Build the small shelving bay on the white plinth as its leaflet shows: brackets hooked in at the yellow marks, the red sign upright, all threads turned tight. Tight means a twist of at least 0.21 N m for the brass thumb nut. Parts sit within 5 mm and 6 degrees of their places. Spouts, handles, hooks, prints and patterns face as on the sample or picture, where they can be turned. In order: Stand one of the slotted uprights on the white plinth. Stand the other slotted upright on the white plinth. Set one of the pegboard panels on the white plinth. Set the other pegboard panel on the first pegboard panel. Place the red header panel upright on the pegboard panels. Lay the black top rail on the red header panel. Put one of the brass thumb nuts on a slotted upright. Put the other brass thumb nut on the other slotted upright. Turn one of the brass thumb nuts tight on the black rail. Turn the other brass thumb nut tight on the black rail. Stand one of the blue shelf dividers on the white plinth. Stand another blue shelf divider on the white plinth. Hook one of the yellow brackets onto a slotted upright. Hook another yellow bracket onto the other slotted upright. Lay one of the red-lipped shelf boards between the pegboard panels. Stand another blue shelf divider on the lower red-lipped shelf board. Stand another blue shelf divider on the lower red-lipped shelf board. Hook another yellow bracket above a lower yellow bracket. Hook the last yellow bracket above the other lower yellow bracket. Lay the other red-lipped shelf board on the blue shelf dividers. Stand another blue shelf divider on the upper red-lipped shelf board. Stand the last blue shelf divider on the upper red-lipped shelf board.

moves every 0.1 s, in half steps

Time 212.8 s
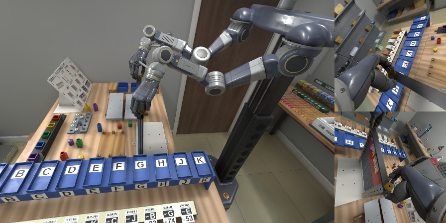C537 R472604462499600500458500409032t515524624i523570625m507570625r490540566l479539559e553570462 L485604383500600501542500591032t515477624i524430626m506430625r490460566l478461560e569586423

R504498500500400498500 L502498500500402500500
R506498501500414500500 L504496498500416500500
R506498501500434500500 L504496498500434500500
R506498501500464500500 L506496499500462500500
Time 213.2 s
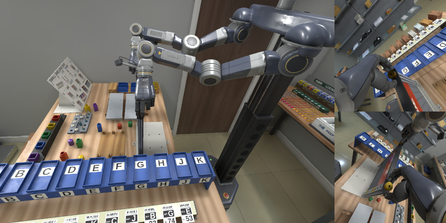C537 R472604462500600501514501401032t515524624i523570625m507570625r490540566l479539559e541561478 L485604383500600500486500599032t515477624i524430626m506430625r490460566l478461560e559571421

hold
hold
hold
hold
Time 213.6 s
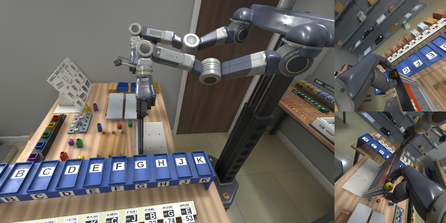C537 R473604462499600501516501401032t515524624i523570625m507570625r490540566l479539559e540559480 L485604383500600500484500599032t515477624i524430626m506430625r490460566l478461560e558570420

hold
L500500498
R504500498 L500502496
hold
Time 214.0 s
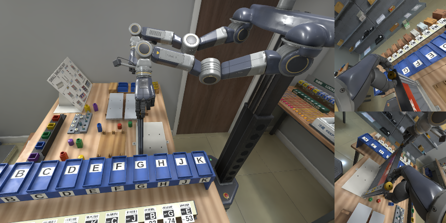C537 R472604462500600501516501401032t515524624i523570625m507570625r490540566l479539559e540559480 L485604383500600500484500599032t515477624i524430626m506430625r490460566l478461560e558569420

hold
hold
Rt500502500i500498500m500498500 Lt500497500i500503500m500503500
Rt500505500i500495500m500495500 Lt500495500i500506500m500505500
Lt500495500
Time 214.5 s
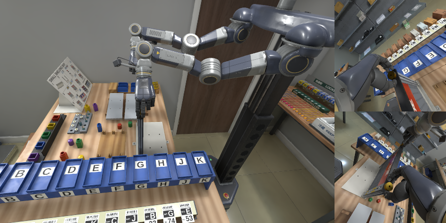C537 R472604462500600501516501401028t515525624i523568625m507568625r490540566l479539559e540560480 L485604383500600500484500599027t515475624i524432626m506432625r490460566l478461560e558569420

Rt500504500i500495500m500495500 Lt500495500i500505500m500505500
Rt500503499i500499499m500499499 Lt500497499i500502499m500502499
Rt501516495i499494498m499493497r500500498l500500499 Lt501486496i499507498m500506497r500500498l500500498
Rt503527490i499489496m499489495r500500497l501500497 Lt502477492i498511496m500510495r500500497l501500497
Rt503529489i498487496m499487495
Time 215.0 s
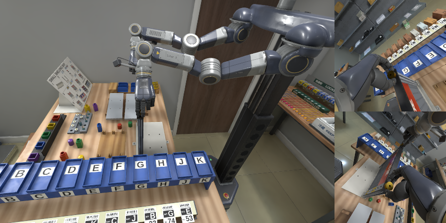C537 R472605462500600501516501401020t515530624i523565625m506565625r490540565l479539558e540560480 L485604383500600500484500599020t515471624i524436625m506436625r490460564l478461558e558569420

Ri498486495m500486494r500500497 L504498500500502500500i498511496m500510496r500500497l501499497
R504496498500520500500t503526490r500500497l500500498e510506481 L504498500500520500500r500500497
R504496498500546500500t503525491i498486496m500487495l500500498 L504498500500546500500i499511497l500500498
R506498499500570500500t503524491i498488496m499488495r500500497l500500498 L506498499500570500500t502480494r500500497l500500498
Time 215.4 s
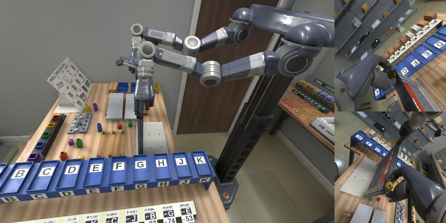C537 R472605462500600500499500400019t515530624i524564624m507565625r490540561l479540555e543563474 L484605383500600500501500600019t516470624i523436625m506436625r490460561l479460555e561575422

R506498499500588500500t503522492i499489497m499489496r500500497l500501498 L506498499500586500500t501481494m500509497l500500498e543562516
R506498499500596500500t503520493i499490497m499490496l500501498 L506498499500596500500t501482494i498510497r500499497l500499498
R504498500502600500500t503519494i499491498r500501497l500501498e566532434 L504498498500600500500t500484495i498509497m500508497l500499498
R502498500502602500500t503518494l500501498 L502498498500602500500t500485496i498508498m500507498r500499498l500499498
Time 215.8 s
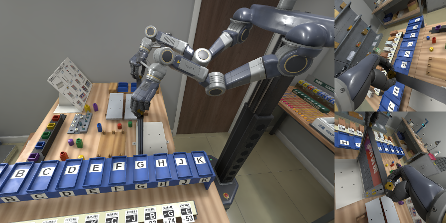C537 R473605462500600500435500424019t514530624i524564625m506565625r491540558l479541553e557572459 L485604383501600501565499576019t516471624i524436625m506436625r490459558l478459553e570587423

R502498500502602500500m500491497 L502498498500602500500t500486496r500499498
R502498500502602500500t503517495i498492497r499501499l500501499e562516457 L502498498500602502500m500506498
R500498500502602502500t502516495m500492497 L502498498500602502500t500486496i499507498r499499499
R500498500502600502500t502515495r499501499 L504498500500600500500t500487497m500505498r499499499
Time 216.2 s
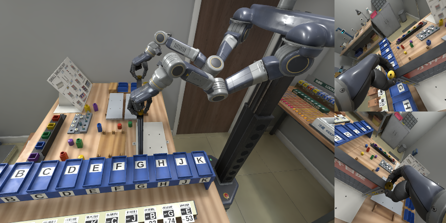C537 R473605462501600500400501491020t515530624i524564625m506565625r490542556l478542551e570576450 L485604383500600500599500510020t516471624i523436626m506436625r490458556l478459551e570590416

R502498500502598500500t502516495r500502499 L504498500500600500500t500488497i499506498
R502498500500596500500t502517495m500491497 L502498500500598500500r500499500
R500498500502596500500t503519494i499491497 L502498502500598498500t500489497e457446436
R500498502502596500500t503520493i499490497m500490496 L504498502500598498500m500504498
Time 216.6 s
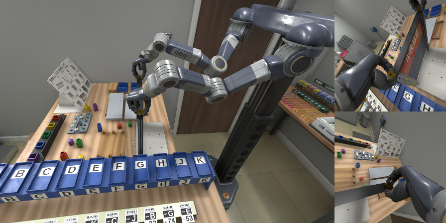C537 R473605461501600500419500559020t515530624i524564625m506565625r490543556l478542551e571574448 L485604383500600499581499441020t516472624i523436625m506436625r490457556l478458551e562583403

R500498502500596500500 L504498502502596500500
R502498504500590500500 L504498500502588500500t500488496m500505498
R504498504500574500500 L504498502500574500500t500486496i499507498
R504496504500556502500 L504498502500554500500t500485496i499508498m500507498
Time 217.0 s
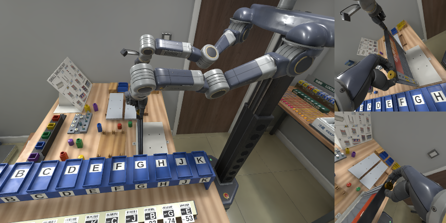C537 R472605461501600501471500596019t515530624i524564625m506565625r490543556l478542551e558563453 L484605382500600500528500404020t516471624i523436625m506436625r490457556l478458551e555567389

R504496504498530502500t502519494 L506496503500528500500t500483495i499509497m500507497
hold
L508498503t500485495
Rt503518494m500491496 Li499508498
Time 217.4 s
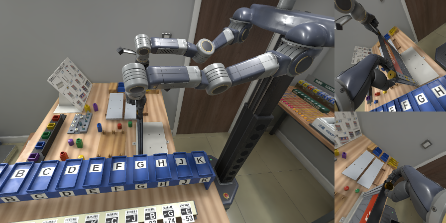C537 R472605462500600500484500599019t515530624i524564625m506565625r490543556l478542551e554559456 L484605382500600500516500401020t516471624i524436625m506436625r490457556l478458551e554562385

R506496501500500500500
Rt503517495i498491498m500491497 Lt500483495
L508496505
L510494505
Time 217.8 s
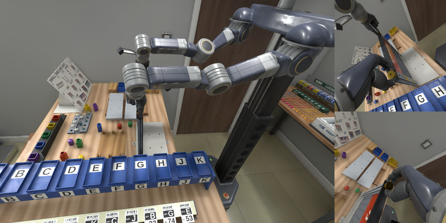C537 R472605461500600500484500599020t515530624i524564625m506565625r490543556l478542551e553559456 L485604382500600500516500401020t516471624i524436625m506436625r490457556l478458551e554562386

hold
R506498505t502516495i498492497m500492497 Lt500485495
Rt502515496m500493497
Ri499493498
Rt501508498i500496499m500496499 Lt500492498i499505499m500504499
Rt500501500i500499500m500499500 Lt500499500i500501500m500501500
Rt500499500i500501500m500501500 Lt500501500i500499500m500499500
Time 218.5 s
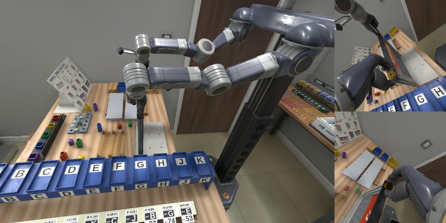C537 R472604461500600500484500599022t515528624i524565625m506565625r490543556l478542551e554559456 L485604383500600500516500401022t515472624i524436626m507435625r490457556l478458551e555563386

Rt500498500i500503500m500503500 Lt500502500i500497500m500497500
Rt500497500i500504500m500504500 Lt500503500i500496500m500496500
Rt500497500i500504500m500504500 Lt500503500i500496500m500496500
Rt500497500i500502500r500499501l500499501 Li500496500r500501502l500501501
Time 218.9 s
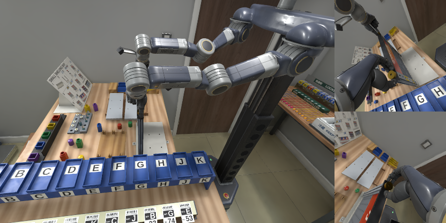C537 R472604461500600500484500599029t515525624i524569625m506569625r490543556l478542551e553559456 L485604383500600500516500401029t515475624i525431626m507431625r490457556l478458551e555563386

Ri500501500r500499502l500500503 Lr500503503l500501504
Rr500498506l501498505 Lt500501500i499499500r500502506l500501503
Rt500499500r500499504l500499503 Lr500501504l501501505
R504498502500488500500r500498506l501498505 L504498504500490500500
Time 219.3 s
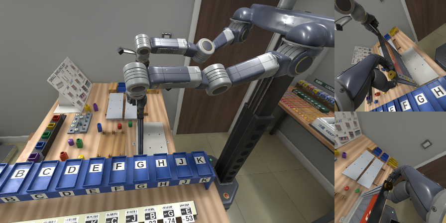C537 R472604461500600500483500599031t515524624i524570625m506570625r490541561l478540555e553559456 L485604383500600500517500402031t515476624i524430626m507430625r490460562l478460556e555563386

R504498502500464500500r500499505e535528473 L504498504500466500500r500500502l500500503
R506500503500440500500l501499503 L506498505500440500500r500500502l500500502
R506498503500422500500i500501500l500500502 L506498503500420500500r500500502e525572562
R506496503500410500500r500500501 L506498503498410500500r500500502
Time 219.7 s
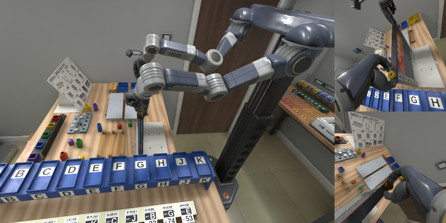C537 R473604461501600500439501579032t515523624i524570625m506570625r490540565l479539559e565568449 L485604383500600500561500421031t515476624i524430626m507430625r490460564l478460558e558576396

R504498504500406500500 L504498504498406500500r500500502l501500501
R501500506500404502500 L502498504500406500500r500500502
R501500506500404502500e511530511 L500498502500404500500e535538561
R502500504502402500500 L500500502500402500500l500501501
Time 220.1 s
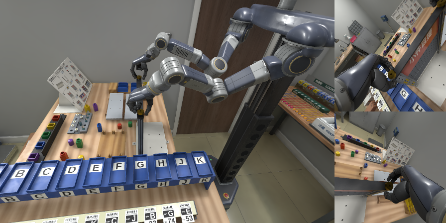C537 R473605462500600500402500520032t515523624i524571625m506570625r490540566l478539560e572576448 L485604383500600500598500481031t515476624i524430626m507430625r490460566l479460559e566587410

R502498502502400500500 L502500502500402500500
R502498502500398500500 L502498502498400500500
R502498502500398500500 L502496502498400500500
R502498500498398500500 L502498504500398500500
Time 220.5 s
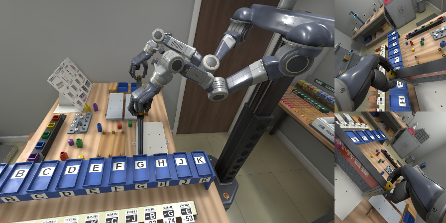C537 R472604462500600501415500447032t515523624i524571625m506570625r490540566l478539560e564577455 L485604383500600501584500554031t515476624i524430626m507430625r490460566l479461560e572591420

R504500500498396498500e427468556 L500498504500398498500
R504500500500396498500 L500498502498398498500
R502498500500398500500 L502498500498398500500
R504498500498400500500 L504498500500402500500
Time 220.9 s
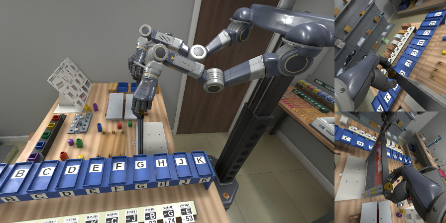C537 R472605462499600501476501403032t515523624i524571625m506570625r490540566l478539560e549570468 L485604383500600500524500597031t515476624i524430626m507430625r490460566l479461560e566582424

R506496501498414498500 L504496498500416500500
R506496503500434498500 L504496498500434500500
R506498501500464500500 L504498498500462500500
hold
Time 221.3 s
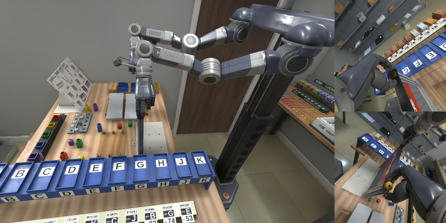C537 R472605462500600500516500401032t515523624i524571625m506570625r490540566l478539560e540560481 L485604383500600500484500599031t515476624i524430626m507430625r490460566l479461560e558570420

R508498499 L506498499
R508496499500500500500
R506498501t500504500i500496500m500495500 Lt500497500i500505500m500504500
Rt500505500 Lt500496500i500506500m500505500
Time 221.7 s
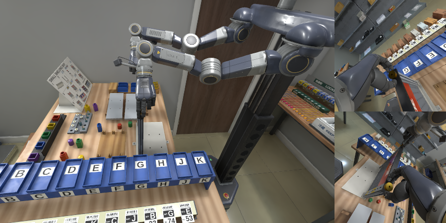C537 R473604462500600500516500401028t515525624i524569625m506568626r490540566l478539560e540560481 L485604383500600500484500599028t515475624i524432626m507432625r490460566l479461560e558569420

Rt500505500i500495500m500495500 Lt500496500i500507500m500505500
Rt500504500i500495500m500496500 Lt500496500m500504500
Rt501506499i500498500m500497499 Lt500499500i500501499
Rt501516495i499494498m499492497r500500498l501500498 Lt501490498i499507498m500505498r500500499l500499498
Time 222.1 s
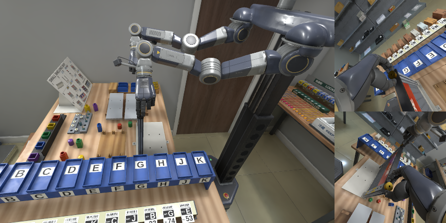C537 R472604462500600500516500401022t515528625i524565625m506565626r490540566l478539560e540560481 L485604383500600500484500599023t515473624i524435626m507436626r490460566l479461560e558569420

Rt502521493i499493497m499490495r500500497 Lt502480494i498512496m499509496r500500497l501500497
Rt501517494m500491496l501501497 Lt502479493m499509496
R504498498500504500500t501517495i499492498m500490496r500500497l501500497 L504498500500504500500t501486496i499508498m499506498r500500497l501499497
R504496498500526500500r500500497e514516475 L504498500500524500500t501488497m500505498r500500497l501499497
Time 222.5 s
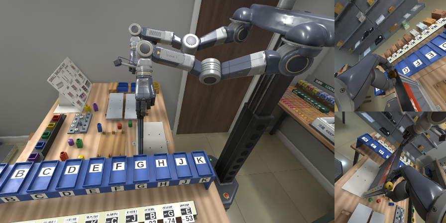C537 R472605462500600500513500401020t515530624i524564625m506565625r490540562l479539556e540560481 L485604383500600500488500599020t515471624i524436626m506436625r490460562l479460556e558570420

R506496499500552502500t502518495i498491498r500500497l500500498 L504498498500550500500t501489497e528544521
R508498499500574500500i498492498r500500497l500500498 L506500499500574500500t500490497i499508498m500504498r500500497l500500498
R506498499500588500500e556544433 L506500499500590500500t500489497l500500498
R504498498502596500500r500501497l500501498 L506500501500598500500t500490497i499507498r500499497l500500498
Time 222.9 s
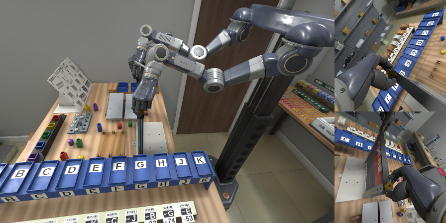C537 R473605462500600500456500410020t515530624i523564625m506565625r490540559l479539554e550570467 L485604383500600501544499590020t515471624i524436626m506436625r490460559l479460554e567582424

R502498498502600500500 L504500500500600500500t500488497l500499498
R502498500500602500500t502517495i499493498l500501498e567530444 L502500498500602500500t501487496i499508497m500505498r500499498
R502498500500602500500t502516495m500491497r499501499 L502498498500602500500t501486496i498509497m500506498l500499499
R500498500502602500500l500501499 L502498498500602500500t501484495i498511497m500507498r499499499l500499499
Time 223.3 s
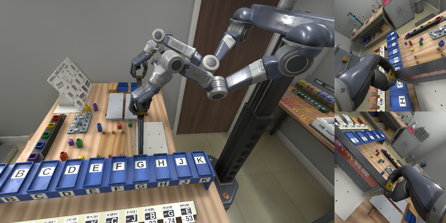C537 R473605462501600500406501466020t514529624i523564625m506565625r490541557l479541552e565577455 L485604383501600500594499535020t515471624i524436625m506437625r490459557l478459552e571590421

R500498500502602500500t502515496r499501499l500501499e547506466 L502498500500602500500t501482495m500508497
R502498500502600502500r500501499 L504498500500600502500r500499499
R502498500502598500500t502514496i499494498r500502499 L504498500502598500500t501483495r500499499
R500498500502598500500m499492497 L502498502500600500500t500485496i499510497m500506498e459456438
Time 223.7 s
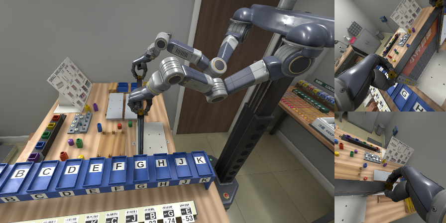C537 R473605462501600499408501539020t514529624i524564625m506565625r490543556l478542551e572577449 L485604383500600500592500462020t515471624i524436626m506437625r490458556l478458551e566587410

R500498500502600500500 L502498502500602500500t500486496
R502498502502600500500 L504498502500600500500t500487496i499509497m500505498
R502498502500596500500 L504498502500596500500
R502498504500586500500 L504498502500584500500t500488497i498508498
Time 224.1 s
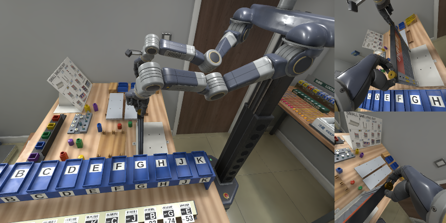C537 R473605461500600500457500590020t514529624i524564625m506565625r490543556l478542551e564569451 L485604383500600500543500410020t515472624i524437625m506437625r490457556l478458551e558575395

R502498504500572500500t502515496m500491497 L504498502500570500500t501488497
R504496504500548500500 L506498503500548500500t501486496
Lt501488497i499507498m500504499
L506498503500504500500t500491498i499506498m500503499
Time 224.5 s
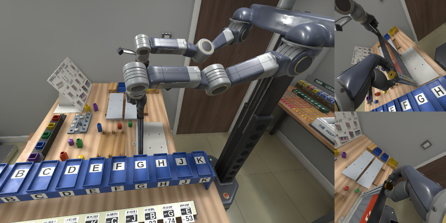C537 R472605462501600500484500599020t515529624i524564625m506564626r490543556l478542551e553559457 L485604383500600500516500401020t515472624i524436626m506437625r490457556l478458551e554563386

hold
R506498501500500502500
R504498502 L506498503
hold
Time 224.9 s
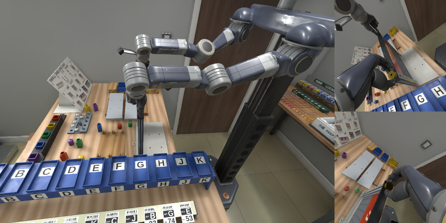C537 R472605461500600500484500599020t515529624i524564625m506564626r490543556l478542551e554559456 L485604383500600500516500401021t515472624i524436626m506437625r490457556l478458551e554563386

hold
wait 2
R505496507t502514496m500492497
hold
R506496505
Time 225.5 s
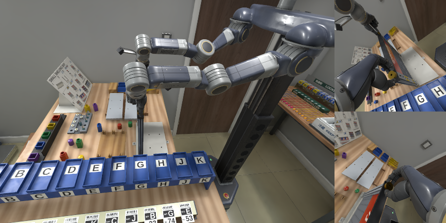C537 R472605462500600500484500599020t515529624i524564625m506564626r490543556l478542551e554560456 L485604383500600500516500401021t515472624i524436626m506437625r490457556l478458551e554563386

hold
Rt501514496
Rt501510498i499496499m500494498 Lt500493498i499505499m500502499
Rt500503500i500499500m500498500 Lt500498500i500501500m500501500
Rt500499500i500501500m500501500 Lt500501500i500499500m500499500
Rt500498500i500502500m500502500 Lt500502500i500498500m500498500
Rt500497500i500504500m500503500 Lt500503500i500497500m500496500
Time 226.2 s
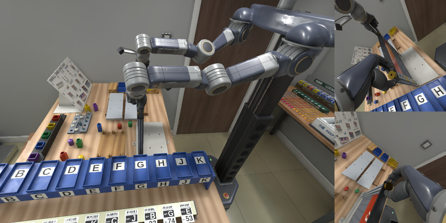C537 R472604462500600500484500599025t515527625i524566625m506566626r490543556l478542551e554560456 L485604383500600500516500401024t515474624i524434626m506435625r490457556l478458551e554563386

Rt500496500i500504500m500504500 Lt500504500i500496500m500495500
Rm500504500r500499501l500500501 Lt500503500i500496500r500500501
Rm500503499r500498504l500499504 Lt500501500r500502503l500500503
Rm500501499r500499503l500499503 Lm500499500r500502506l500501504
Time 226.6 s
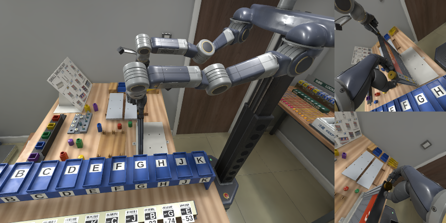C537 R472604462500600500484500599032t514523625i524570625m506570625r490542558l478541553e554560456 L485604383500600500516500401032t515477624i524430626m506431625r490459558l478458553e554563386

Rr500498506l501498505 Lr500501504l501503504
R504498502500494500500r500500504l500500503 L504498502500494500500l501502504
R504500502498472500500r500500504l500500503 L504498502500472500500r500500502l500500503
R506500503498448498500i500501500r500500502l500500502e549540468 L506498505500448500500l500500503
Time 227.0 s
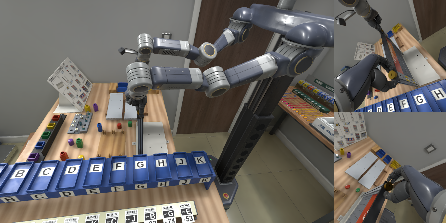C537 R472604462500600499470501595032t514523625i524570625m506570625r490541563l478540557e556562454 L485604383500600500530500405032t515477624i524430626m506430625r490459562l478460557e555566388

R508500503500426500500r500500502 L508498505500426500500r500500502e523572562
R506498503502414502500r500500502 L506498503500412500500r500500502e528568569
R504498504502406500500r500500502l501500501 L504498502500406500500r500500502l501500501
R502498504500400500500 L502498502498402500500r500500502
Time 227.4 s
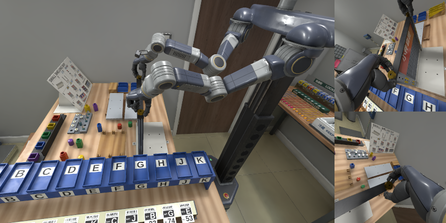C537 R473604462501600500418501557032t514523625i524571625m506570625r490541566l478540559e570573448 L486604383500600500582500443032t515477624i524430626m506430625r490459565l479461559e562582402

R502498504500400500500r500499501 L500498504498400500500
R502498504502402500500l500499501 L500498504500402500500e535532561
R502500504500400500500 L502498502500402500500
R502500502500398500500 L502498502500400500500
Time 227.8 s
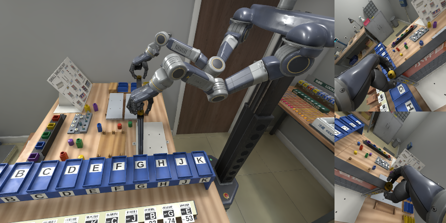C537 R473604462501600501401501486032t514523625i524571625m506570625r490540566l478539560e570577450 L486604383500600501599499515032t515477624i524430626m506430625r490459565l479461559e569590415

R502498502500398500500 L502498502498398500500
R502498500500398500500e434478544 L502498502498398500500
R504500500498396500500 L500498502498400500500
R504498500498396500500 L500498502500400498500
